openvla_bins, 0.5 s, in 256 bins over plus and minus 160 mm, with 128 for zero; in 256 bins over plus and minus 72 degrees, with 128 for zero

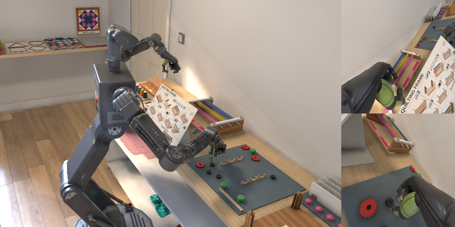R 229 232 1818, -5 89 45, 53 -36 77, 23, tips 15 20 124, 15 73 125, 6 43 74, -10 40 66, -21 39 60. L 0 -240 2055, -6 90 43, -100 -4 -5, 16, tips 17 -26 107, 17 -69 108, 6 -44 74, -10 -40 66, -22 -39 60. Base. Camera 1857, 6 -90 -44

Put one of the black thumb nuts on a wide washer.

127 132 132 126 126 128 65 128 128 128 128 128 128 128 128 128 128 128 128 128 128 128 128 128 128 128 128 128 42 128 128 128 128 128 128 128 128 128 128 128 128 128 128 128 128 128 128
